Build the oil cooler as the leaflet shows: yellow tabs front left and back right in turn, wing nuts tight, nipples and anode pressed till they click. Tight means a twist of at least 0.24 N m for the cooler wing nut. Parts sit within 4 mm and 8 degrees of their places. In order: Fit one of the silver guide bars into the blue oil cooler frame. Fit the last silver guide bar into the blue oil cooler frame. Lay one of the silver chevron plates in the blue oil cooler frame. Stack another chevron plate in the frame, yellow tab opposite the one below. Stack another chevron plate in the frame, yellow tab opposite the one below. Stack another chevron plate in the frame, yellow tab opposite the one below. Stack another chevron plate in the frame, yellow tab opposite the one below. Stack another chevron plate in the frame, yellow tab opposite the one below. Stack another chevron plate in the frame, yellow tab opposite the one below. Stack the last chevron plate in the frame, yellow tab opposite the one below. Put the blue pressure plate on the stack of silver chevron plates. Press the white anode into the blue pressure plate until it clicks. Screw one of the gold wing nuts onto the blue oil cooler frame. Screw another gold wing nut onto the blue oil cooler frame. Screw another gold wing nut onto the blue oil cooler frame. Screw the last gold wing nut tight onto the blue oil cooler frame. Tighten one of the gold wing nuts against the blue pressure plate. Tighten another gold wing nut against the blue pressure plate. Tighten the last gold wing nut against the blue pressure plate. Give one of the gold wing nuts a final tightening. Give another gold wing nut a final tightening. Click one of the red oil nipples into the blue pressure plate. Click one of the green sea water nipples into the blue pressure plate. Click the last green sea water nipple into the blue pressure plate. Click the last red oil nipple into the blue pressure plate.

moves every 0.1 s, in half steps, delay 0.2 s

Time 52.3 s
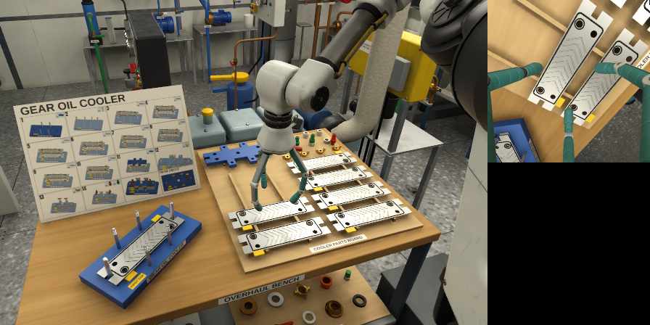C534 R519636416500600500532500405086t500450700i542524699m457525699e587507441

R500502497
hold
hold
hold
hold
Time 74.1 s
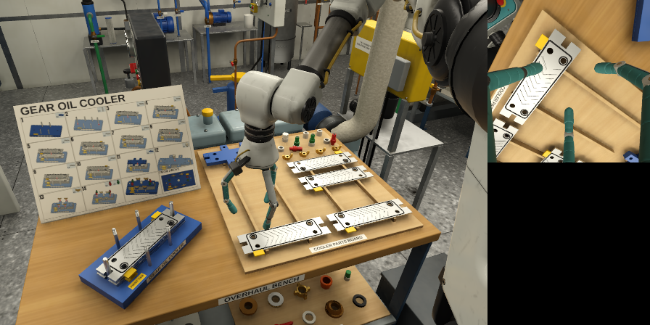C534 R510636403499600501459499591086t500450699i542525700m458525699e571511444

R529508490499504498500e398412462
R530508489496504498500e436448473
R532508493497506500500e467472484
R537508497498506501500e481484490
R543510497500506500500e488490495
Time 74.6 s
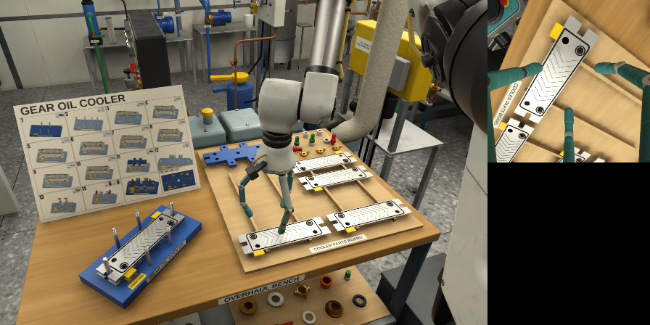C534 R518638402500600501465499593086t500450699i542525700m458525699e552489437

R537508497499506498500e496496498
R524506497
hold
hold
hold
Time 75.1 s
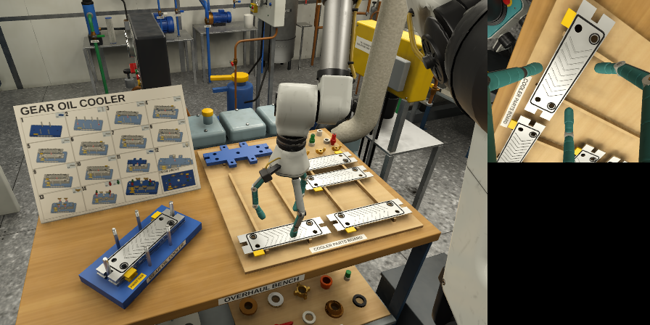C534 R524640402500600500468500595086t500450699i542525700m458525699e549487436

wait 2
R502516499501500502500
R502534499e507546517
R503548497e506560522
R502548499e507560520
R500532497500502500500
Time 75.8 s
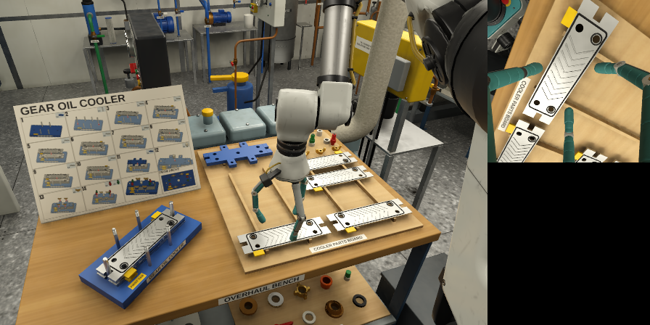C534 R525644402500600500468500595086t500450699i542525700m458525699e550491438

hold
hold
hold
hold
hold
Rt500505500i496497500m504497500
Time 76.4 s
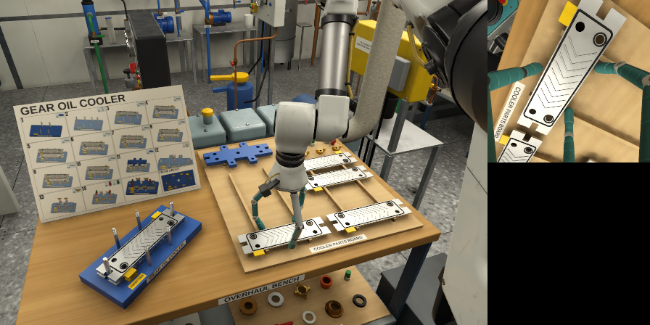C534 R525650402500600500469500595086t500450699i542525700m458525699e551499440

hold
Rt500505500i496497500m504497500
Rt500501500i496497500m504497500
Rt500499500i496497500m500499500
Ri496497500
Ri495497500m499501500
Rt500502500i498499500m503499500
R503498497t500507499i494496498m508495499
Rt500511499i491493498m512493499
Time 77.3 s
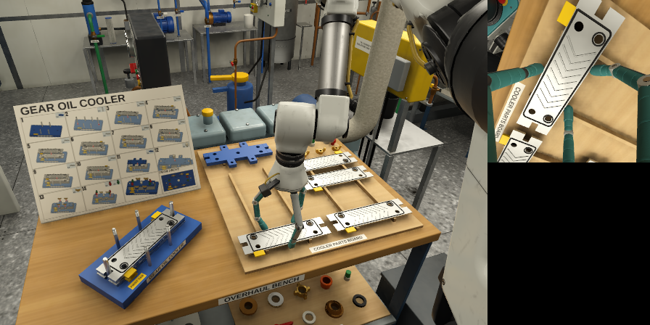C534 R525650402500600500469500595076t500452700i535521700m461522699e551499440

R503488497t500510499m509494499
R500470497t500512499i493492499m507493499
R489448496500498500500t500510499m503493499
R469432498500494500500i495491499
R439428503500486500500m503493499e429400440
